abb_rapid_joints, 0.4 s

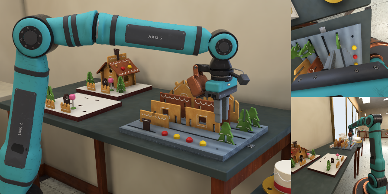R joints 39 8 91 0 80 -142, 589 -433 92, 0 0 -100, -97 -23 0, 26. Camera -232 -1210 474, 55 79 -27, 81 -58 -4
MoveAbsJ [39.4,8.4,91.2,0.2,80.2,-142.4], vmax, fine, tool0;
g_MoveTo 25.8;

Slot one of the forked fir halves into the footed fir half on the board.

MoveAbsJ [39.4,8.8,94.6,0.1,76.3,-142.9], vmax, fine, tool0;
